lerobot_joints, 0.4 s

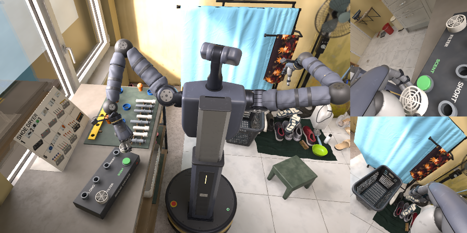R joints 36 117 -32 119 103 -50 16, 411 -460 263, 0 0 -100, 100 0 0, 96, tips 15 -12 123, 21 106 124, 4 106 125, -13 107 122, -28 104 102. L joints 140 43 77 133 26 35 -92, -107 441 133, 1 -1 -100, 73 68 0, 50, tips 14 -15 124, 23 -79 125, 6 -80 126, -10 -43 56, -22 -41 51. Torso joints 648. Base. Camera -861 76 1113, 71 9 -70, 11 -99 -1
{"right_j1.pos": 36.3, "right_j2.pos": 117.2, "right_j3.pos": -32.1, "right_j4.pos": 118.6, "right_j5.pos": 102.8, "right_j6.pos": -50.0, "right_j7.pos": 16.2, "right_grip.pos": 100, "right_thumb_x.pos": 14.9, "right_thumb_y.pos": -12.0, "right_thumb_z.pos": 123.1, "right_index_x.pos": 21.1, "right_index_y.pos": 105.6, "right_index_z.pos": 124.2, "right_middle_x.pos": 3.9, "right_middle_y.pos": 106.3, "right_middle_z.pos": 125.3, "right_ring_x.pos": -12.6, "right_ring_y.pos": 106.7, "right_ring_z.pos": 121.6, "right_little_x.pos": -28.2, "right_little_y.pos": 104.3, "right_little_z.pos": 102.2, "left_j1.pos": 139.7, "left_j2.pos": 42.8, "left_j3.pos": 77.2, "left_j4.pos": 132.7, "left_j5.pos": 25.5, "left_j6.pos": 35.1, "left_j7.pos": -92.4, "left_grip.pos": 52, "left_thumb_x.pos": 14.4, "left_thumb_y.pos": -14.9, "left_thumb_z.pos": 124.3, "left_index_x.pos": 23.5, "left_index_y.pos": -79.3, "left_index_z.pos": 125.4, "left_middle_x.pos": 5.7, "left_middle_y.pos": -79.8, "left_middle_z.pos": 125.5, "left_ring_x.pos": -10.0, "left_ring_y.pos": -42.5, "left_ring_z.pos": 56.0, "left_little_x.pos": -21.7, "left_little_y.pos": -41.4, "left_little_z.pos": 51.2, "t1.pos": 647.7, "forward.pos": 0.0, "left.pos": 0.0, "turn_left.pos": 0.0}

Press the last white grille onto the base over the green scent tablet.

{"right_j1.pos": 36.1, "right_j2.pos": 117.1, "right_j3.pos": -32.0, "right_j4.pos": 118.6, "right_j5.pos": 102.7, "right_j6.pos": -50.0, "right_j7.pos": 16.3, "right_grip.pos": 100, "right_thumb_x.pos": 14.9, "right_thumb_y.pos": -12.0, "right_thumb_z.pos": 123.1, "right_index_x.pos": 21.1, "right_index_y.pos": 105.6, "right_index_z.pos": 124.3, "right_middle_x.pos": 3.9, "right_middle_y.pos": 106.3, "right_middle_z.pos": 125.3, "right_ring_x.pos": -12.6, "right_ring_y.pos": 106.7, "right_ring_z.pos": 121.6, "right_little_x.pos": -28.2, "right_little_y.pos": 104.3, "right_little_z.pos": 102.2, "left_j1.pos": 149.7, "left_j2.pos": 52.0, "left_j3.pos": 67.4, "left_j4.pos": 131.6, "left_j5.pos": 28.0, "left_j6.pos": 25.4, "left_j7.pos": -99.8, "left_grip.pos": 36, "left_thumb_x.pos": 15.3, "left_thumb_y.pos": -36.8, "left_thumb_z.pos": 120.4, "left_index_x.pos": 22.6, "left_index_y.pos": -69.5, "left_index_z.pos": 124.3, "left_middle_x.pos": 5.6, "left_middle_y.pos": -67.7, "left_middle_z.pos": 123.0, "left_ring_x.pos": -10.2, "left_ring_y.pos": -42.8, "left_ring_z.pos": 55.6, "left_little_x.pos": -21.1, "left_little_y.pos": -40.9, "left_little_z.pos": 51.6, "t1.pos": 647.7, "forward.pos": 0.2, "left.pos": 0.0, "turn_left.pos": 0.0}
